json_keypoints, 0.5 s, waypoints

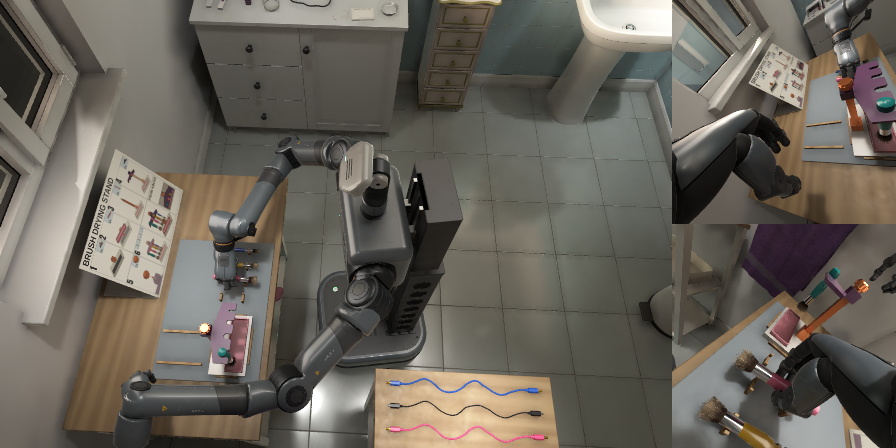R 491 4 72, 4 1 -100, 14 99 1, 16, tips 17 29 123, 25 61 124, 6 62 124, -13 41 64. L 661 374 276, -1 0 -100, -44 90 0, 46, tips 17 -15 124, 26 -78 125, 6 -78 125, -13 -40 66. Base. Camera 204 591 1597, -4 -44 -90, -99 10 -1
{"right": {"points": [485.9, 3.6, 191.5, 488.3, -13.2, 71.4, 493.3, 22.2, 71.9], "thumb": [16.7, 29.2, 123.1], "index": [24.8, 61.3, 124.3], "middle": [5.6, 61.6, 124.0], "ring": [-13.2, 40.5, 63.8]}, "left": {"points": [662.5, 374.4, 396.4, 646.8, 403.6, 276.4, 675.6, 344.1, 276.3], "thumb": [16.6, -15.3, 123.7], "index": [26.4, -77.8, 124.7], "middle": [5.6, -77.8, 124.7], "ring": [-13.1, -40.1, 66.3]}, "base": [0.0, 0.0, 0.000]}

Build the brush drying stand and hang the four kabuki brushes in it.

{"right": {"points": [391.0, 50.1, 215.8, 435.7, 45.2, 104.1, 436.8, 65.9, 105.5], "thumb": [17.8, 41.6, 119.7], "index": [23.9, 55.2, 122.6], "middle": [5.6, 55.6, 121.8], "ring": [-13.2, 40.6, 57.9]}, "left": {"points": [662.0, 374.5, 396.7, 646.4, 403.8, 276.7, 675.2, 344.2, 276.7], "thumb": [16.7, -14.9, 123.6], "index": [26.6, -77.1, 124.7], "middle": [5.6, -77.0, 124.6], "ring": [-13.4, -40.1, 65.8]}}
